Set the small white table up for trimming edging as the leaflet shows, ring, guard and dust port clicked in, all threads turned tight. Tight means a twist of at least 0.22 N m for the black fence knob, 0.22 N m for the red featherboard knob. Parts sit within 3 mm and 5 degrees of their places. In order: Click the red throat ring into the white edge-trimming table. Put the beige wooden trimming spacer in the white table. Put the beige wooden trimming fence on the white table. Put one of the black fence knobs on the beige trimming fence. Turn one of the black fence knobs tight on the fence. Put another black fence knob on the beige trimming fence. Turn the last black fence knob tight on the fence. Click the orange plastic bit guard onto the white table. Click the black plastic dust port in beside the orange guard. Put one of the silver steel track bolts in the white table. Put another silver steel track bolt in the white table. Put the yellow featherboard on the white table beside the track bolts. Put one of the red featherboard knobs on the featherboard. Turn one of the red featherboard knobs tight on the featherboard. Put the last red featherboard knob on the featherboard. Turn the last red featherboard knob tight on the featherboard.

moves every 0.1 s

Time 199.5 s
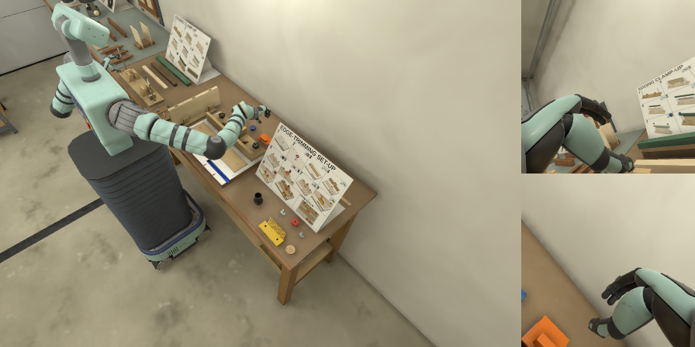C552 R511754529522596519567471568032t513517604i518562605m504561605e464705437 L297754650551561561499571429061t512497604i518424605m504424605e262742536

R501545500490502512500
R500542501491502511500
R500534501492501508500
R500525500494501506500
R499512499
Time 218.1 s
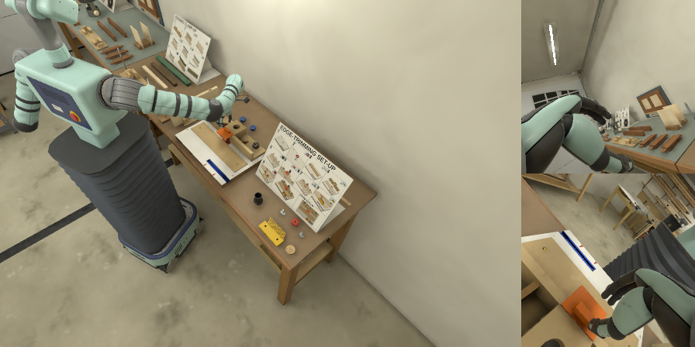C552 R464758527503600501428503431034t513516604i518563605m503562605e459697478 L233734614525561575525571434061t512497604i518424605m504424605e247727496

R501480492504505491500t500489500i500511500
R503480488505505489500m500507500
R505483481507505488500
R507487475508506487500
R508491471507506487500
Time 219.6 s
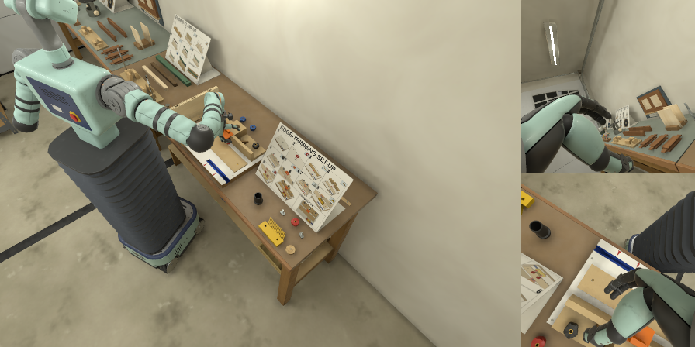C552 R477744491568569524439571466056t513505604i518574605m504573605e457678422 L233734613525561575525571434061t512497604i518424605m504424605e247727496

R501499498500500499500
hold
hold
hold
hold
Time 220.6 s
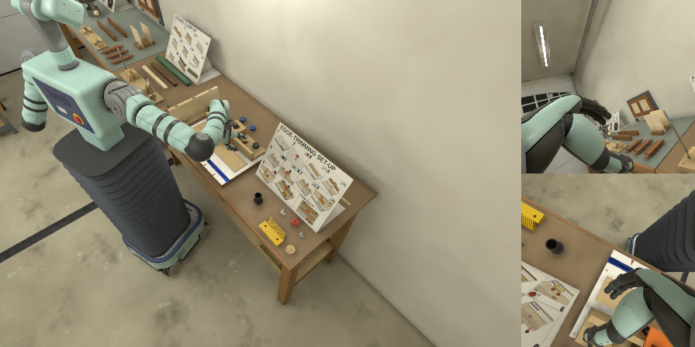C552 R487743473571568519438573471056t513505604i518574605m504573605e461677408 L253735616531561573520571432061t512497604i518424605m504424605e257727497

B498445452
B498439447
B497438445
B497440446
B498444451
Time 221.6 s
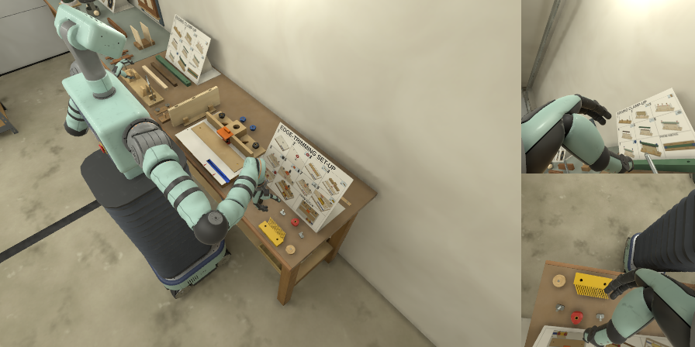C552 R518744398573568498432573491056t513505604i518574605m504573605e473677343 L336733603551561561499571430061t512497604i518424605m504424605e306727491

hold
hold
hold
hold
hold
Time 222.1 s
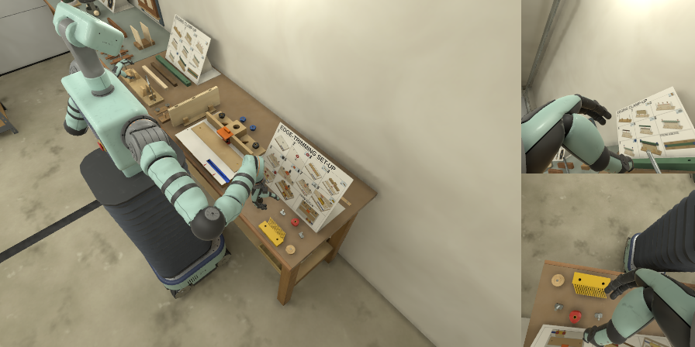C552 R517744399574568497432573491056t513505604i518574605m504573605e473677343 L335734605551561561499571430061t512497604i518424605m504424605e305727490

hold
hold
hold
R496498509501501503500
R494498517502503507500
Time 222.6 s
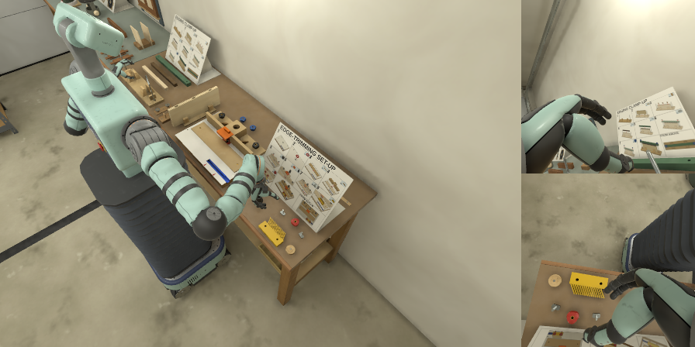C552 R516744402571570497430571492056t513505604i518574605m504573605e473677344 L335734605551561561499571429061t512497604i518424605m504424605e305727490

R493498525503504511500
R491498530503505514500
R489497534504506516500
R488497537505506516500
R487498537505506517500
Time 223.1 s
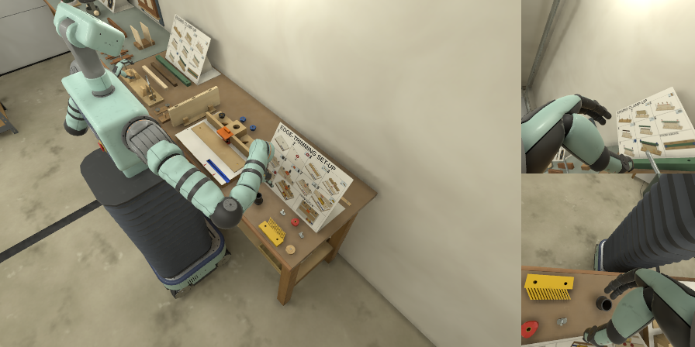C552 R510744417552585496415552504056t513505604i518574605m504573605e483683355 L335734605551561561499571430061t512497604i518424605m504424605e305727490

R487500536505507517500
R490507531504507516500
R493516524504507516500e504524521
R496528515504508516500e497528517
R498537508503509515500e494529515
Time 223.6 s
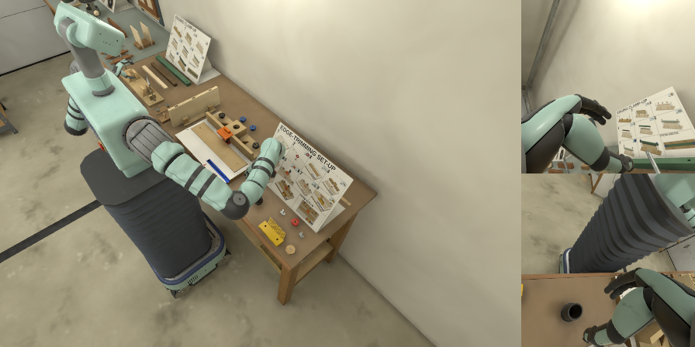C552 R505754433519598498404519521056t513505604i518574605m504573605e487695367 L335734605551561561499571429061t512497604i518424605m504424605e305727490

R500541503502509514500
R500542500502508512500
R501535499501507509500
R501526499501505506500
R500513499501503503500
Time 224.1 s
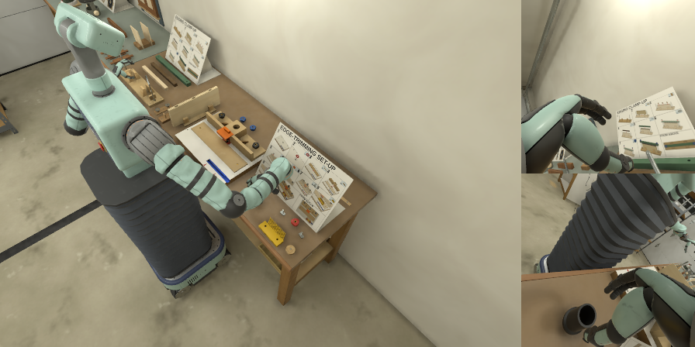C552 R504773433500600500406500534056t513505604i518574605m504573605e484707376 L335734605551561561499571429061t512497604i518424605m504424605e305727490

hold
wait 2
R500499500
hold
R501499500
hold
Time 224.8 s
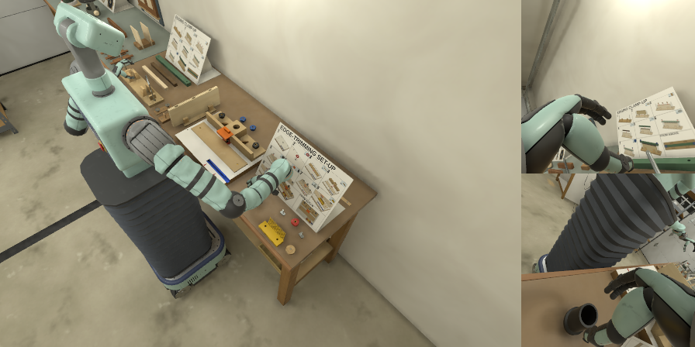C552 R504773433500600500406500534056t513505604i518574605m504573605e484707376 L335734605551561561499571429061t512497604i518424605m504424605e305727490

R501499500
hold
hold
R500506500
R500514499
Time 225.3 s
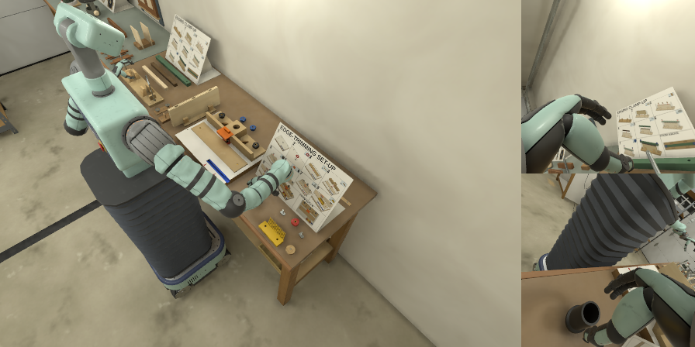C552 R505775433500600500406500534056t513505604i518574605m504573605e484708377 L335734605551561561499571429061t512497604i518424605m504424605e305727490

R500519499
R500522499
R499521500
R499518500
R500513500
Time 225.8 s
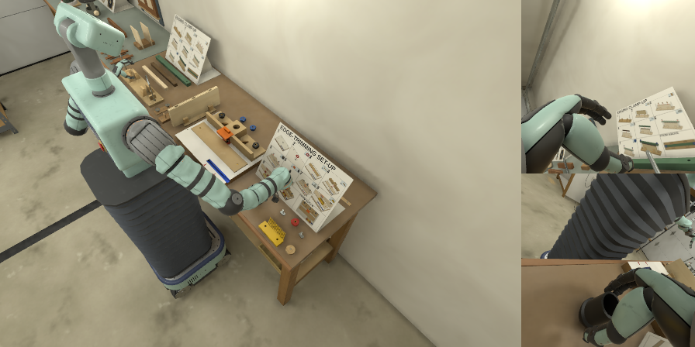C552 R505787433499600500406499534056t513505604i518574605m504573605e481713382 L335734605551561561499571429061t512497604i518424605m504424605e305727490

R500508500
R500503500
hold
R500499500
hold
Rt500504500i500498500m500497500
Rt500506500i500496500m500495500
Rt500506500i500496500
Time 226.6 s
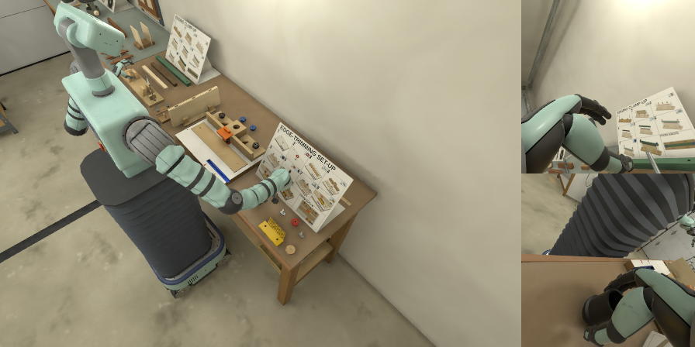C552 R505789433500600500406500534051t513508604i518572605m504571605e481715383 L335734605551561561499571429061t512497604i518424605m504424605e305727490

Rt500505500i500495500m500495500
Rt500504500i500495500m500495500
Rt500504500i500495500m500495500
Rt500504500i500495500m500495500
Rt500504500i500495500m500495500
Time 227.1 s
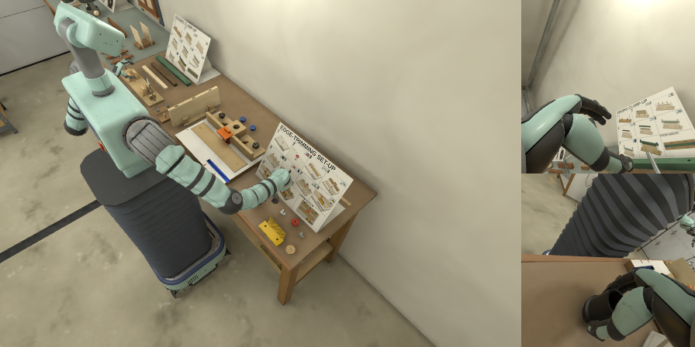C552 R505789433500600500406500534039t513514604i518565606m504564605e481714383 L335734605551561561499571429061t512497604i518424605m504424605e305727490

Rt499504500i500495500m500495500
Rt499504500i500494500m500495500
Rt500499500i500499500m499500500
Rt501505499i500497499m500499499
Rt501511498i499494498m500498499
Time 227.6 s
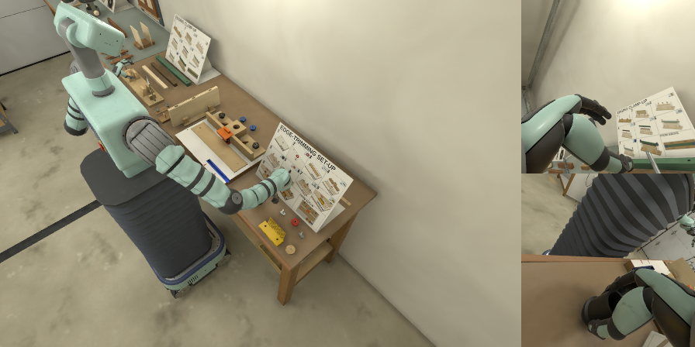C552 R505789433500600500406500534032t513516604i518560606m503560605e481714383 L335734605551561561499571429061t512497604i518424605m504424605e305727490

Rt501515497i499492498m500496499
Rt501513497
Rt501513497i500491498m500495499
hold
hold
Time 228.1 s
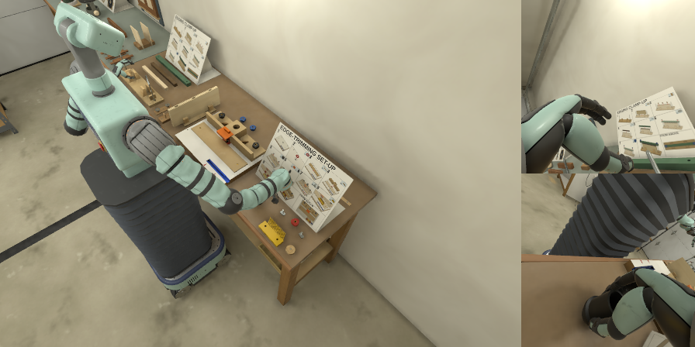C552 R505789433500600500406500534029t513518604i518560605m503560605e481715383 L335734605551561561499571429061t512497604i518424605m504424605e305727490

R500493500
R500485500
R500479499
R499474499
R500468499500501500500
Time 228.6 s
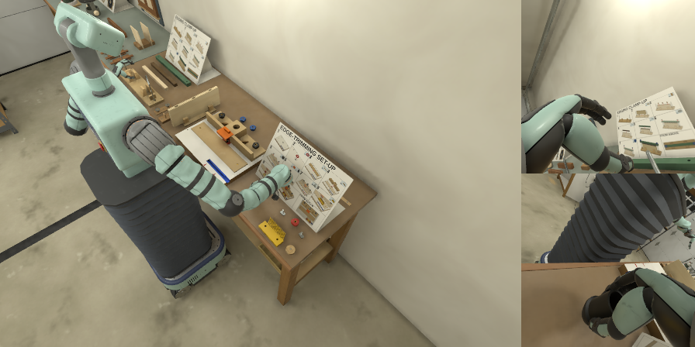C552 R505782433500600500406500534029t513518604i518560605m503560605e482711379 L335734605551561561499571429061t512497604i518424605m504424605e305727490

R500463500500504500500
R500459502500507501500
R499458505500509501500
R496461513500511501500
R493464521500513501500
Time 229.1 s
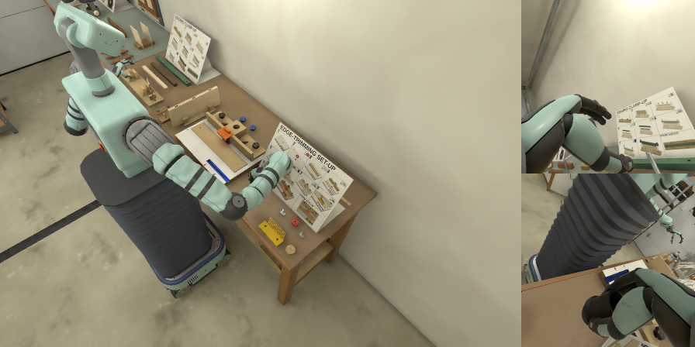C552 R504759436501600499412501547029t513518604i518560605m503560605e486701370 L335734605551561561499571430061t512497604i518424605m504424605e305727490

R490470531501514501500
R487476540501514501500
R486481544500514501500
R486483546500514500500e505508522
R485486547501514500500
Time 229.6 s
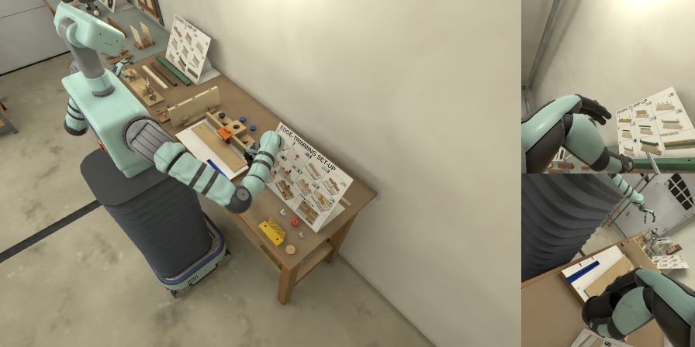C552 R498747457500600499427501568029t513518604i518560605m503560605e489700377 L335734605551561561499571429061t512497604i518424605m504424605e305727490

R485488548501514500500
R485492549501514500500
R485495549501514500500
R485497549501514500500
R485499549501514500500
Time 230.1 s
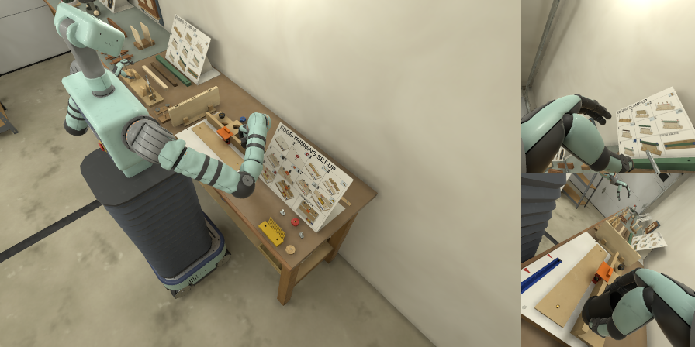C552 R491744481500600499445501584029t513518604i518560605m503560605e491705395 L335734605551561561499571429061t512497604i518424605m504424605e305727490

R485499550501514499500e494511540
R485499550501514499500
R484499549501514499500
R485499549501514499500
R485499549501514500500
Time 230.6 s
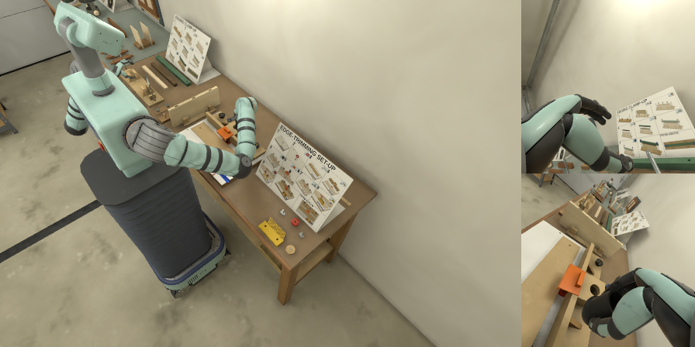C552 R482744512500600499472501596029t513518604i518560605m503560605e488708418 L335734605551561561499571429061t512497604i518424605m504424605e305727490

R485500548501514500500
R487505543501514499500
R489511536500514499500
R491518526501513499500
R494524516501512499500
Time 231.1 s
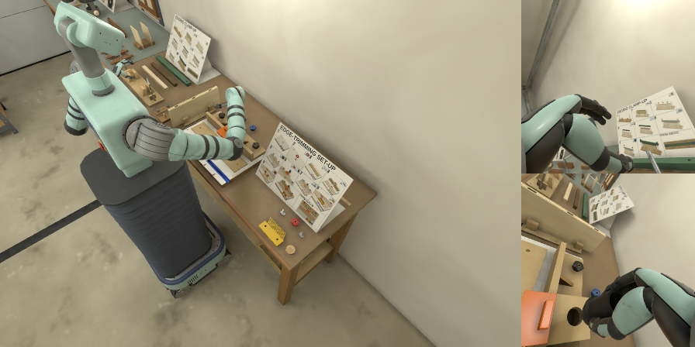C552 R476749534499600499497501600029t513518604i518560605m503560605e479708438 L335734605551561561499571429061t512497604i518424605m504424605e305727490

R498526507501510499500
R500523501500507499500
R500514498
hold
R500500499501500499500
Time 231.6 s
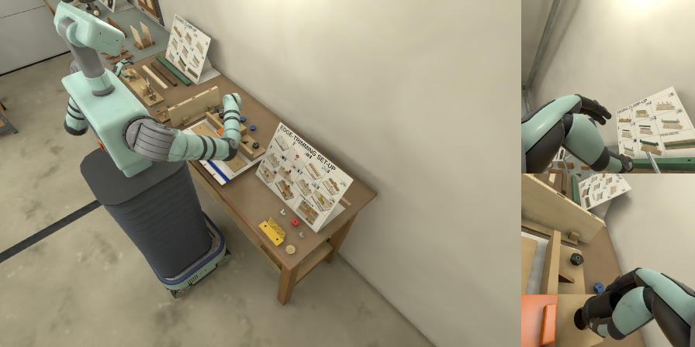C552 R475758536499600499508501600029t513518604i518560605m503560605e474712440 L335734605551561561499571429061t512497604i518424605m504424605e305727490

hold
hold
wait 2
R501498498
R500498497
hold
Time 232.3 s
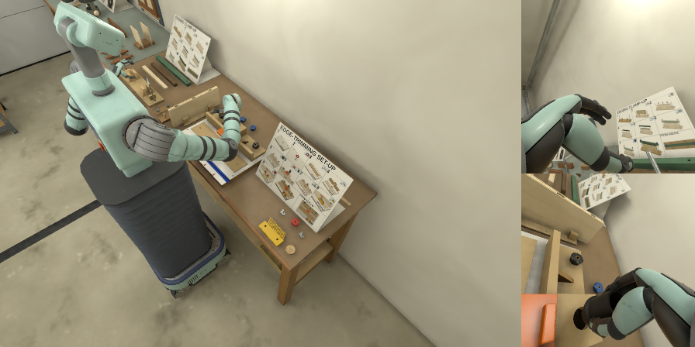C552 R475758536500600500508500600029t513518604i518560605m503560605e474712439 L335734605551561561499571429061t512497604i518424605m504424605e305727490

hold
hold
R501504500
R502509500
R502513500501500499500
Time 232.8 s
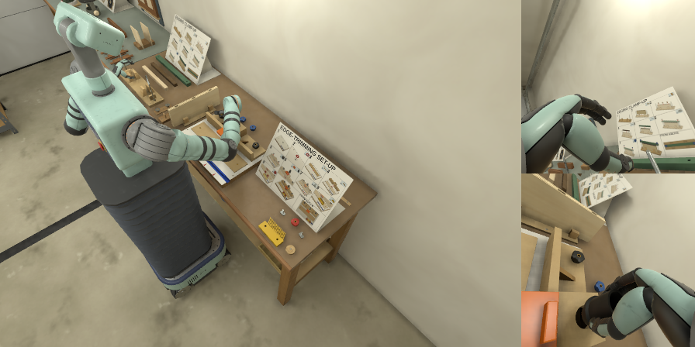C552 R475761536500600500508500600029t513518604i518560605m503560605e474712439 L335734605551561561499571429061t512497604i518424605m504424605e305727490

R502515501501501498500
R501512500
R501509499
R501506499
R500503499
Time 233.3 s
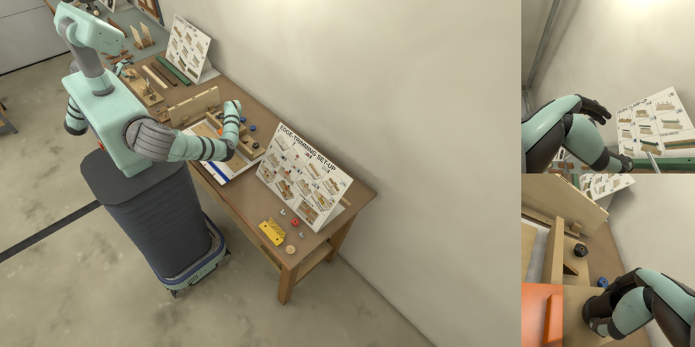C552 R476767536502600501508499600029t513518604i518560605m503560605e472714440 L335734605551561561499571429061t512497604i518424605m504424605e305727490

R500501499
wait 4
Rt502517496i499488497m501493498
Rt504531489i499479493m501488496
Rt506543479i499471488m501484493
Rt505543478i499471487
Rt505543477i499470487m501483493
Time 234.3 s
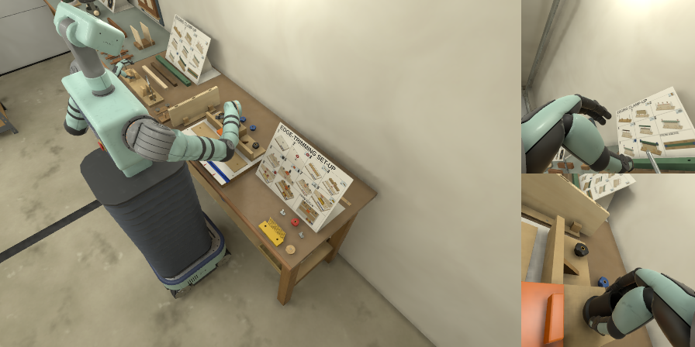C552 R476768537502600501509499600027t514519604i517559605m503559605e471714440 L335734605551561561499571429061t512497604i518424605m504424605e305727490

hold
hold
R500502499
R500505499
R500506499
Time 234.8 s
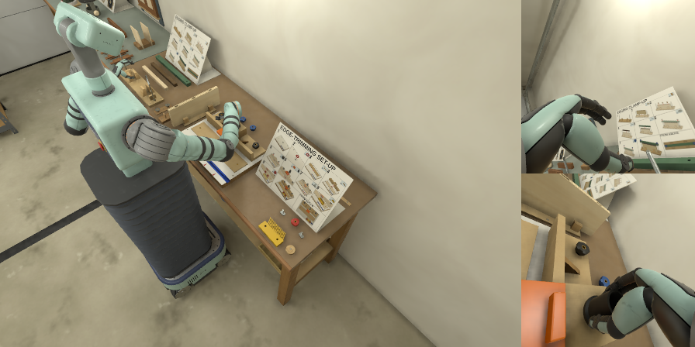C552 R476769536502600501508499600027t515519604i518559605m504559605e471714441 L335734605551561561499571429061t512497604i518424605m504424605e305727490

R500507499
R500509498
R500511498
R501511499
R501509499
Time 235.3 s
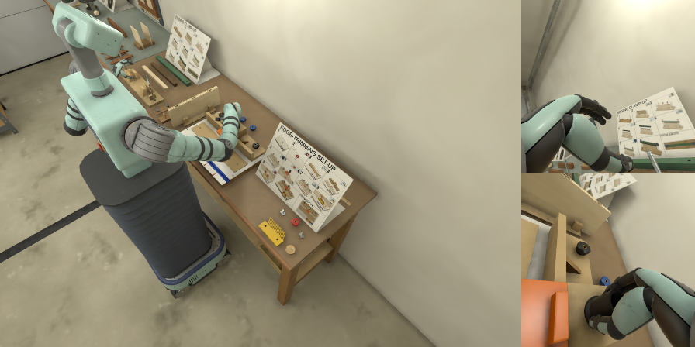C552 R476770537502600502509498600027t514519604i518558605m504559604e470714441 L335734604551561561499571430061t512497604i518424605m504424605e305727490

R501505498
R501501498
R501497499
R501494498
R501493498
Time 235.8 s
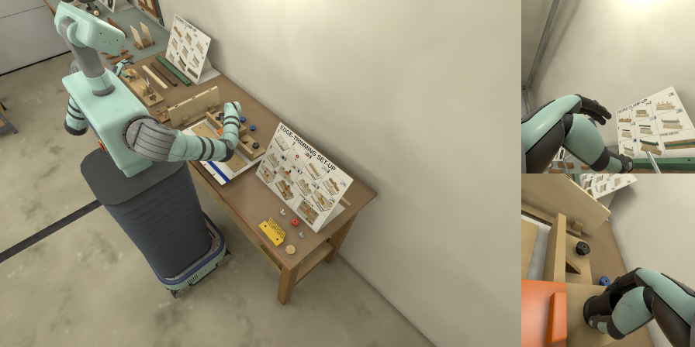C552 R476770537502600500509499600027t515519604i518559605m504559605e471714441 L335734605551561561499571429061t512497604i518424605m504424605e305727490

hold
hold
R500496499t502534486i499476491m499487496
R500498499t500513497i499491498m500495499
Rt500499500i499501500m500501500
Rt500499500i499502500
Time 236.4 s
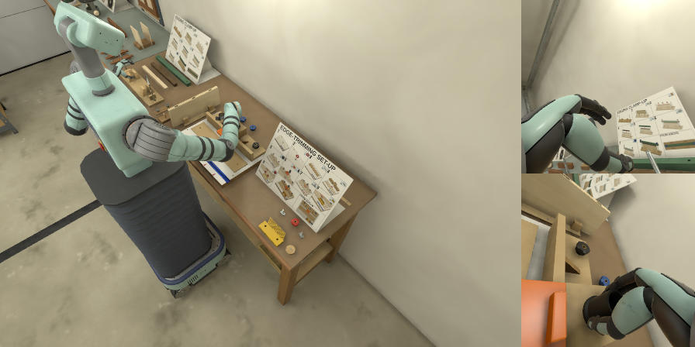C552 R476770537502600501509499600030t515518604i519560605m504560605e471714441 L335734605551561561499571429061t512497604i518424605m504424605e305727490

Rt500499500i500502500m501502500
Rt500499500i500502500m501502500
Rt500494500i499505500m500506500
Rt499489500i499510500m499511500
R500498499t498488500i499512500m499512500
R500494499t498493500i500507500m499507500
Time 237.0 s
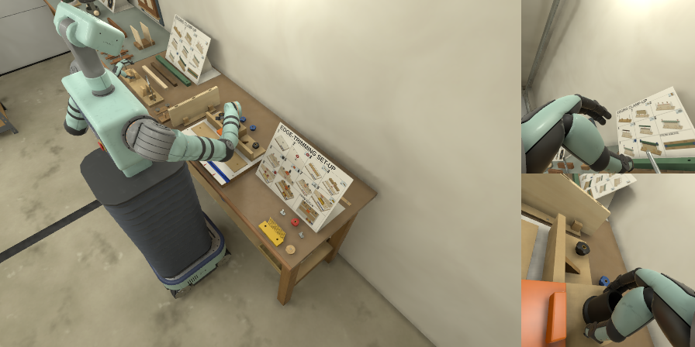C552 R476769537502600501509499600051t514507605i518571606m504571606e471714441 L335734605551561561499571429061t512497604i518424605m504424605e305727490

R500482499
R500472498t499500500
R501469498
R500472499
R500483499
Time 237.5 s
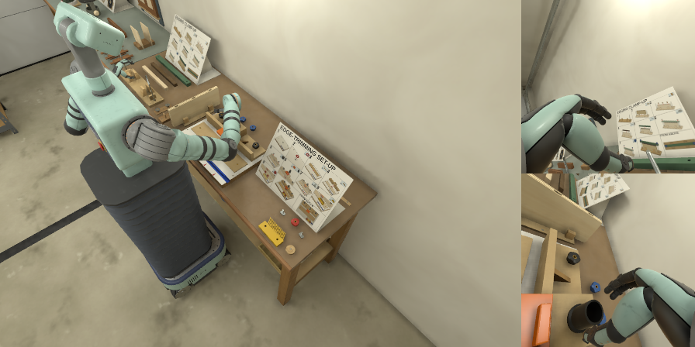C552 R476757536502600501508499600056t513505605i518573606m503573605e474712439 L335734605551561561499571429061t512497604i518424605m504424605e305727490

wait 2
R500498499
hold
Rt500499500i500503500m500501500
Rt500494500i501508500m500505500
Rt500489499i501510500m501511500
